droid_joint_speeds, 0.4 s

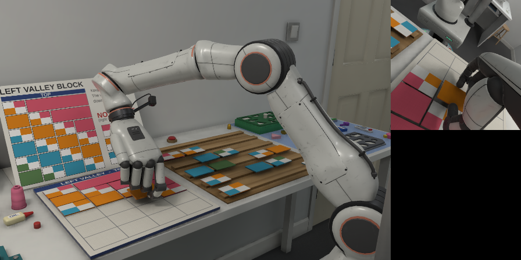R joints -21 33 74 -35 129 155, 539 207 28, 9 0 -100, -100 1 -9, 26, tips 24 33 154, 24 98 157, 9 63 92, -14 60 82, -31 59 74. Torso joints 316. Base. Camera -243 666 479, 75 -60 -30, -62 -78 2

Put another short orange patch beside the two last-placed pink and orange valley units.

[0.00, 0.03, 0.03, 0.04, -0.06, 0.01, 0.92, 0.000, 0.000, 0.000, 0.000, 0.000, 0.000, 0.000, 0.000, 0.000, 0.000, 0.000, 0.000, 0.000, 0.000, 0.000, 0.000, 0.000, 0.000, 0.000]
